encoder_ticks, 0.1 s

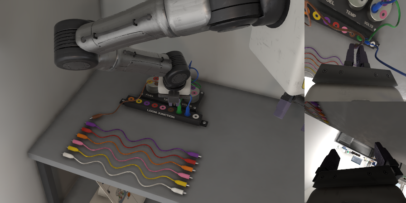R joints -31 5 -15 124 41 -103 33, 126 -67 983, -36 61 -71, -31 -79 -53, 94. L joints 51 49 -107 112 24 -53 68, 360 208 942, 29 -12 -95, -39 -92 0, 11. Torso joints 680. Base. Camera -582 568 1827, 71 -22 -66, -29 -96 0
1693,2102,1883,3457,2511,879,2419,94,2623,2605,832,3325,2318,1445,2819,11,680,0,0,2048

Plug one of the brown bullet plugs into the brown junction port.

1693,2102,1883,3457,2511,879,2419,94,2624,2591,825,3257,2299,1536,2758,0,680,0,0,2048
